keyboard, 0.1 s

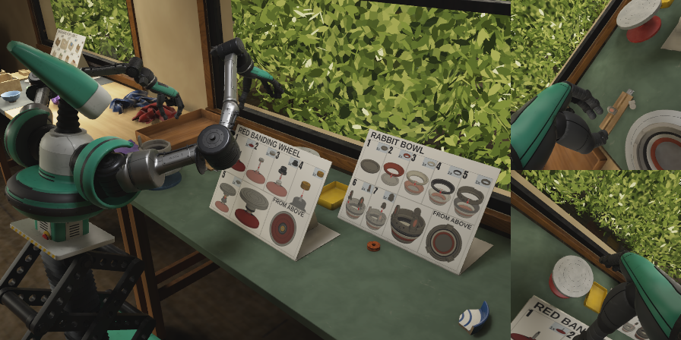R -23 561 1580, 1 100 1, 74 -1 67, 96, tips 15 -22 117, 21 117 119, 4 116 119, -13 117 115, -29 114 95. L -354 683 1821, -1 100 1, -96 -1 -28, 25, tips 15 -26 124, 23 -67 125, 6 -66 125, -10 -40 66, -21 -39 59. Base. Camera 1713, -3 45 89, 100 6 0

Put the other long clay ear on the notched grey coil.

L> d17 f7 w11 q3
